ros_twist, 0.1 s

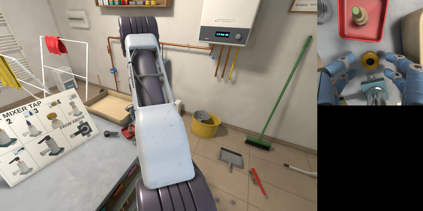R 628 -460 42, 0 0 -100, 97 -26 0, 57, tips 19 -37 146, 18 36 146, -18 36 146, -18 -37 146. Camera 194 112 643, 38 -73 -57, -89 -46 0

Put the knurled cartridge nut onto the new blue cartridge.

twist: {linear: {x: 0.008, y: 0.004, z: -0.050}, angular: {x: 0.00, y: 0.00, z: 0.00}}
gripper: {position: 0.047}
thumb: {thumb_x: 0.000, thumb_y: 0.040, thumb_z: 0.000}
index: {index_x: 0.000, index_y: -0.040, index_z: 0.000}
middle: {middle_x: 0.000, middle_y: -0.040, middle_z: 0.000}
ring: {ring_x: 0.000, ring_y: 0.040, ring_z: 0.000}
